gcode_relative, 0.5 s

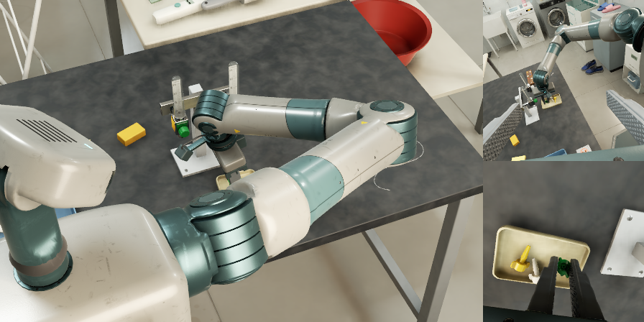R 522 -459 41, 15 -21 -97, 99 -2 15, 18. L 467 61 584, -21 -83 -51, -95 31 -11, 128. Camera -565 27 1329, 63 -29 -72, -43 -90 -1

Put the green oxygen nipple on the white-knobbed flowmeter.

T1 G91 G1 X-2.9 Y2.2 Z6.9 A0.0 B-2.5 C0.0 S9.2
